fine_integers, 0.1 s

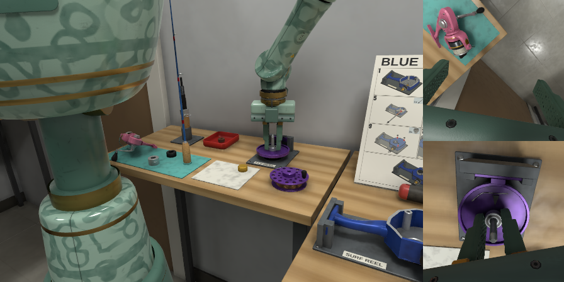R 278 -401 40, 0 1 -100, -28 -96 -1, 20. L 398 104 205, 0 0 -100, 0 100 0, 110. Base. Camera -516 -247 355, 94 1 -34, -1 -100 -7
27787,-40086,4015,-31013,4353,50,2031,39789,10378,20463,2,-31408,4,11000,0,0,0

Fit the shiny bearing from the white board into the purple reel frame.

27809,-40098,3777,-31008,4345,47,3432,39818,10360,20458,3,-31408,-2,11000,-1,-1,-1
